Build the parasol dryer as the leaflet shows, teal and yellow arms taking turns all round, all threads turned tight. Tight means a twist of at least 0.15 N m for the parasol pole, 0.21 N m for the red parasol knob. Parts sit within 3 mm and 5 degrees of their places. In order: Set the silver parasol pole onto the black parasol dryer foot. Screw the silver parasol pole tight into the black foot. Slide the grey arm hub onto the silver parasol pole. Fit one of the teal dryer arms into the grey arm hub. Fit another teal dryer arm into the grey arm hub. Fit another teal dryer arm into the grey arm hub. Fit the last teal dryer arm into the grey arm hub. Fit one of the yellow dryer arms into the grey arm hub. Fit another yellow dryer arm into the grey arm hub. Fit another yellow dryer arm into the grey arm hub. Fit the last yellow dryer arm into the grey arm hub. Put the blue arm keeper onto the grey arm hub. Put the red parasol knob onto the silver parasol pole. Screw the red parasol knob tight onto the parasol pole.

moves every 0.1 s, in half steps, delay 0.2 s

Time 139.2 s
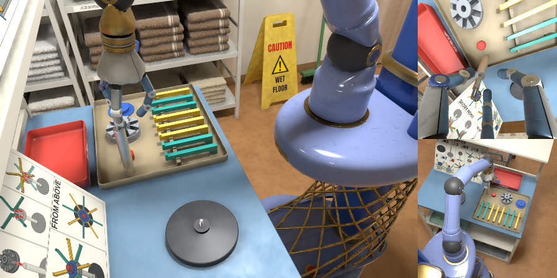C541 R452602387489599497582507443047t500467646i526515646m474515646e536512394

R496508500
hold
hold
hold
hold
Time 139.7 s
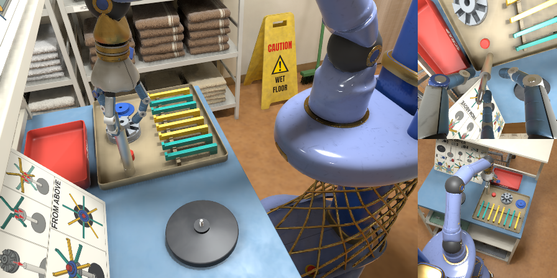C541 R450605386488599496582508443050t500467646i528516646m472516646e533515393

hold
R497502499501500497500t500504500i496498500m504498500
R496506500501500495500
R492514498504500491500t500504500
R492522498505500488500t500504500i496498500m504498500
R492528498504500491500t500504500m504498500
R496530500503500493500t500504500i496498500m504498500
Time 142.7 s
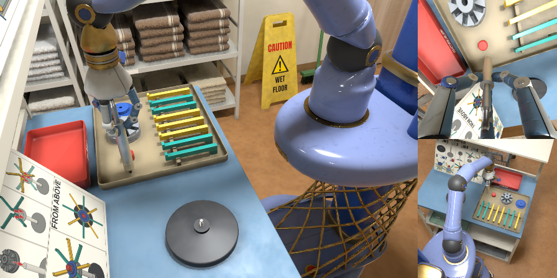C541 R448606385497600500583502445019t500482646i515509646m485509646e527520391

R589486431500454500500t500523486i472484479m528483479
R594488419500446500500t500523487e564464494
R591484414502442499500
R590478412502438499500
R587472411499440498500
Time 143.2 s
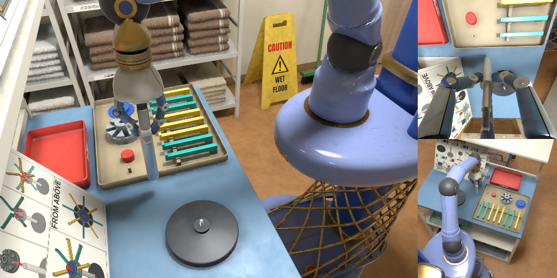C541 R468601369497600499598503479018t500483645i514509645m485509646e542510391

R582470414499444498500
R573478424500454500500
R561490438500466500500
R539506460499480498500
R520516479499488498500
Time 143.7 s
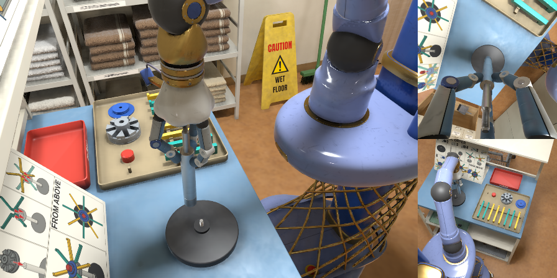C541 R489595347497600498596504528018t500483645i514509645m485509646e554505392

R508516493
R503508498
hold
hold
hold
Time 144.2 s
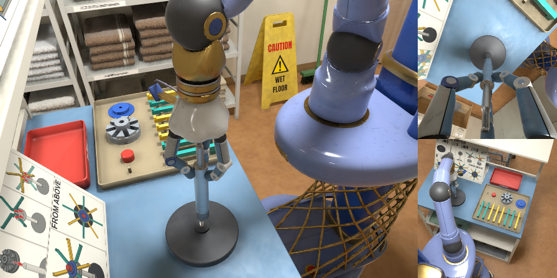C541 R494598343497600498594503535018t500483645i514509645m485509646e555505391

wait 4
R498500501
R498502501502500499500
R497506499
R496508498
R496508500
R498508501
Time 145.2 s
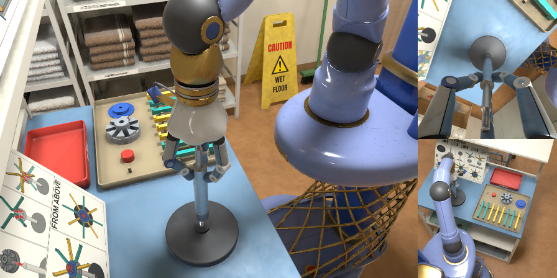C541 R493599343498600498594502535018t500483645i514509645m485509646e554506390

R500510500
R500510500
R500510500
R500508500
R500510500i475486482m526478479
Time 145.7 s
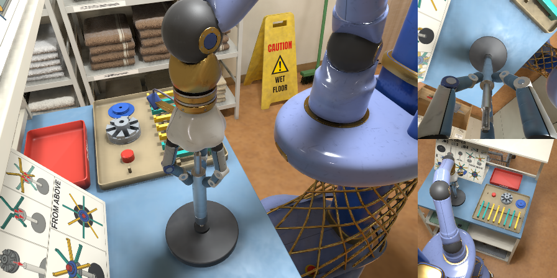C541 R492602343498600498594502535018t500483645i513508645m486510646e553507389

R501510497
R502494492t500521488i482491487m512481487
Rt500517490i483494489m511483489
hold
Ri482494488
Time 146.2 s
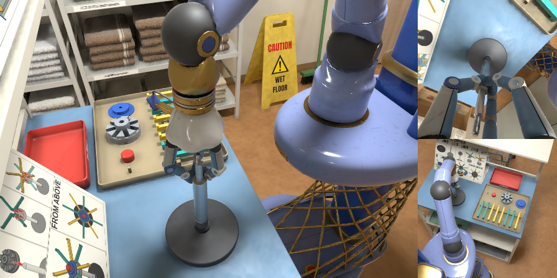C541 R492603344498600498594503535001t500490643i504499639m503510638e552507389

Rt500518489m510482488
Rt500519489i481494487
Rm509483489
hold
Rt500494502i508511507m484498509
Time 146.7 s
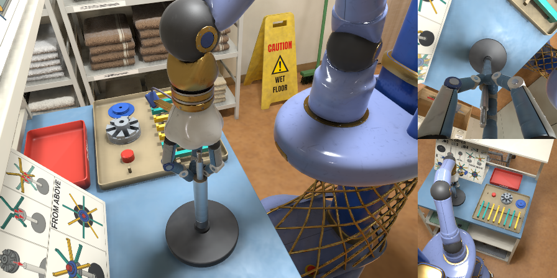C541 R491602344498600498594503535003t500489644i506496639m506508637e552507389

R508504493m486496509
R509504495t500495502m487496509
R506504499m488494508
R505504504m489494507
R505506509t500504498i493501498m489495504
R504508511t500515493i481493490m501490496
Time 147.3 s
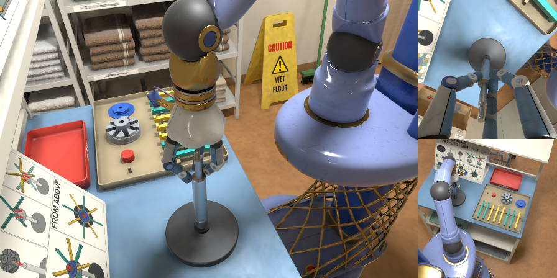C541 R492602345498600498594503535015t500481647i517504647m507508640e553506390

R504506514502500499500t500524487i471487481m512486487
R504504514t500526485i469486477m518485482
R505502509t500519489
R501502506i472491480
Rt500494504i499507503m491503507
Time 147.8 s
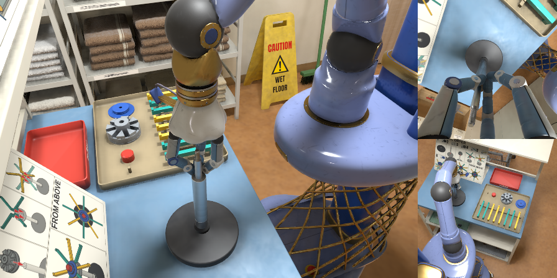C541 R493603348498600499594502535000t500490643i511500644m502500640e554505391

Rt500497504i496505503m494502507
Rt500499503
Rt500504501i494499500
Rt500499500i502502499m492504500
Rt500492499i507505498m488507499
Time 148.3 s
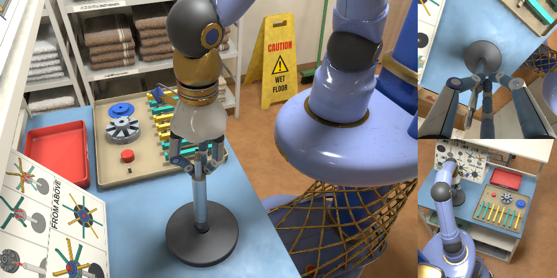C541 R493603349498600499594502535003t500487647i510505648m496502647e554505392

Rt500486499i512507499m484509499
Rt500484500i515509500m483510500
Rt500483500i517509500m483510500
Rt500486500i514508500m487508500
hold
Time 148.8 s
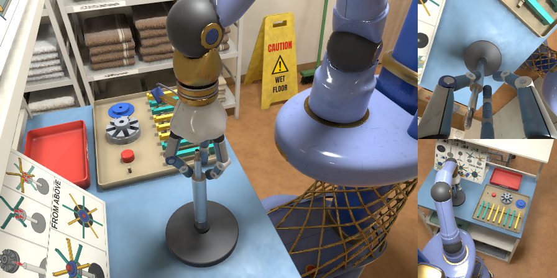C541 R493603349498600499594502535030t500476646i519511646m481511646e554505392

hold
Rt500499500
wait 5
R500502500
hold
hold
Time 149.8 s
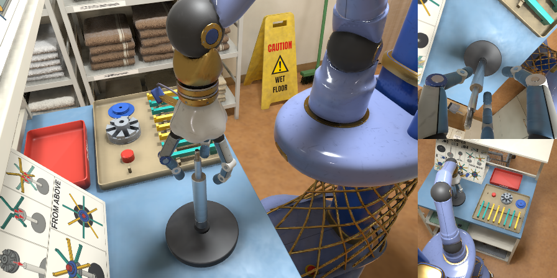C541 R493603349498600499594502535060t500462647i533519646m468519646e554505392

hold
R500500496t500501500i499499500m501499500
R499502491t500508498i491495498m509494498
R499504482501500497500t500502500i498499500m501499500
R498506478t500505499i494496499m506497499
R497508479t500498501i502501501m497502501
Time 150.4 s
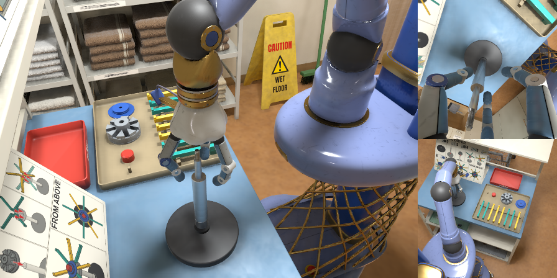C541 R493603348498600499594502535055t500464646i531518646m470517646e553505391

R497506483502500499500t500499501m498501501
R498502489
R499500494
hold
hold
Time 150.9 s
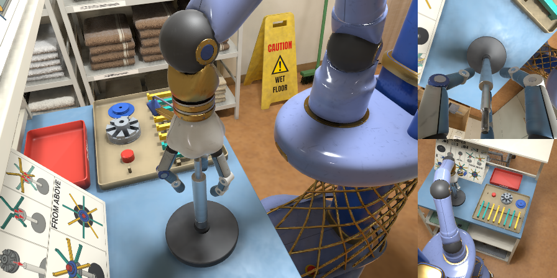C541 R492605343500600500594500535053t500465647i530517646m470517647e551508387

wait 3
Rt500506500i496498500m504498500
hold
Rt500506500i496498500m504498500
Rt500506500i496498500m504497500
Rt500505500i496498500m504497500
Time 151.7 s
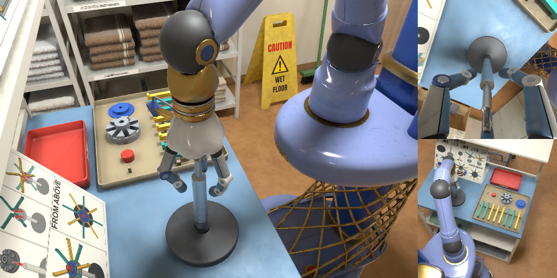C541 R492605343500600500594500535045t500470647i527516646m473516647e551508387

Rt500506500i496498500m504498500
Rt500506500i496498500m505498500
Rt500505500i496498500m505498500
Rt500506500i496498500m504497500
Rt500503500i496497500m504497500
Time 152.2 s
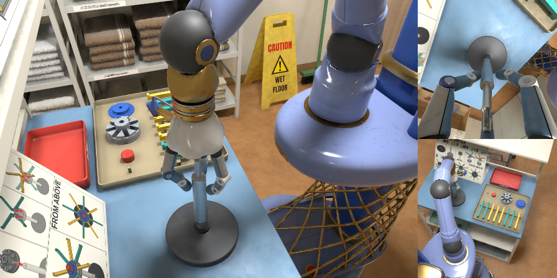C541 R492605343500600500594500535031t500479647i522513646m479512647e551508387

Rt500500499i496497500m504497500
Ri496497500m505497500
Ri496498500m500500499
Ri498499500
Rt500506498i493497497m509495496
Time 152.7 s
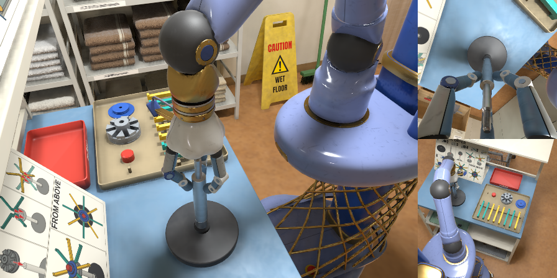C541 R493605343500600500594500535023t500480647i516509647m483509647e551508387

Rt500511496i488493493m515492493
R500498500500504500500t500511495i487493492m516491492
R500498500500522500500m514492493
R500498500500546500500i488493493m514491493
R500498500500578500500
R500498500500602500500t500510495i486493492m515490492
R500498500500616500500t500512495i484492492m516489491
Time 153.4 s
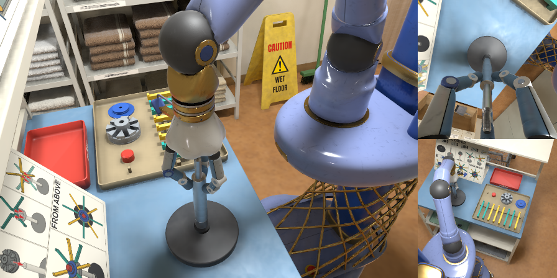C541 R492605343500600500598500519020t500482646i515508646m485509646e551508387

R498498501502618499500t500514494i482491490m518488490e514504480
R498498501502618499500t500514493i482491489m519488489
R500498500502618499500
R498498501500618500500i481491489m518487489
R498498501500616500500e516506479
